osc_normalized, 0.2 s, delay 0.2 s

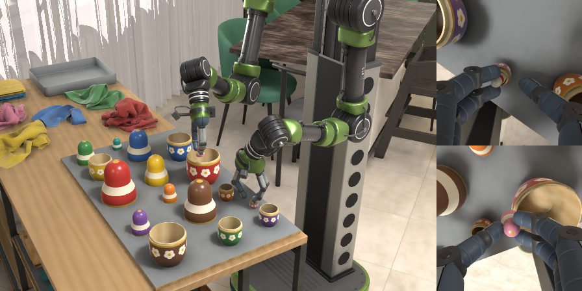R 485 34 163, 0 0 -100, -36 -93 0, 9, tips 0 -13 145, 12 13 146, -12 13 146. L 410 198 53, -2 3 -100, 58 -81 -3, 19, tips 0 19 146, 12 -18 146, -12 -16 146. Base. Camera 1256 1343 977, -48 -74 -47, -84 54 0

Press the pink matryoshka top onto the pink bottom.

[0.000, 0.000, 0.000, 0.000, 0.000, 0.000, 1.00, 0.000, 0.000, 0.000, 0.000, 0.000, 0.000, 0.000, 0.000, 0.000, -0.005, 0.007, 0.010, -0.106, -0.079, 0.001, 0.66, 0.000, 0.000, 0.000, 0.000, -0.002, 0.006, 0.000, -0.008, 0.001, 0.000, 0.000, 0.000]
